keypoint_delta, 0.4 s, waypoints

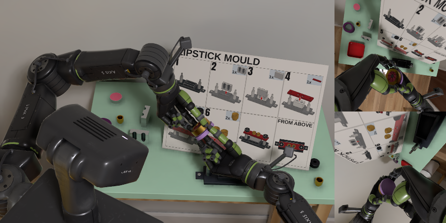R 113 951 889, -70 -58 43, -36 80 48, 50, tips 15 14 124, 24 78 125, 7 78 125, -10 43 56, -22 42 51. L 91 935 904, 69 60 -40, 31 -75 -59, 59, tips 15 -10 125, 24 -84 125, 6 -84 126, -10 -40 66, -21 -39 59. Base. Camera 1152, 1 70 71, 100 -2 0

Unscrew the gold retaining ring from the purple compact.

R500500500494512507505487492t506546484i496475495m498475492r500500500l501500500 L501499498449545479550455523t500501500i500499500m500500500l500500500
